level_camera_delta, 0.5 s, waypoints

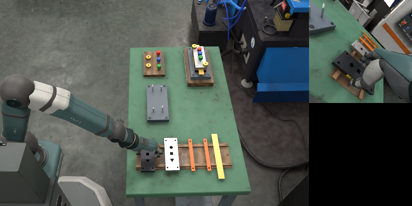R -21 1143 594, 0 100 -1, 100 0 4, 50, tips 15 15 124, 24 80 125, 6 80 125. Base. Camera 1171, 1 80 60, 100 -1 0

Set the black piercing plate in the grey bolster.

R531434500500500500485t502529493i499484497m499484496 B500500500
